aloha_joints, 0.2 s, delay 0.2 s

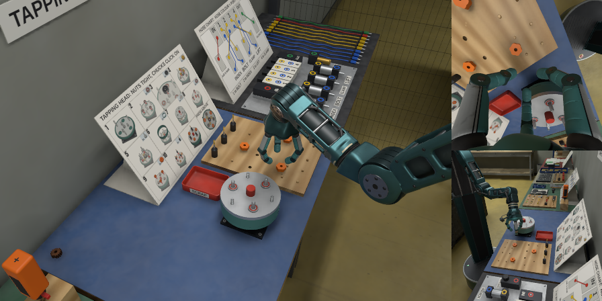R joints -20 24 80 -26 -74 -139, 552 125 101, -1 0 -100, -94 35 1, 41, tips 0 -29 153, 25 14 152, -25 14 153. Torso joints 828. Base. Camera -139 527 846, 69 -25 -68, -34 -94 -1
[-0.353, 0.425, 1.394, -0.451, -1.292, -2.424, 0.28, 0.000, -0.029, 0.153, 0.025, 0.014, 0.152, -0.025, 0.014, 0.153, 0.828, 0.000, 0.000, 0.000]

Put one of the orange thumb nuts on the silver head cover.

[-0.237, 0.466, 1.118, -0.315, -0.953, -2.632, 0.27, 0.000, -0.028, 0.153, 0.025, 0.014, 0.152, -0.025, 0.014, 0.153, 0.828, 0.000, 0.000, 0.000]
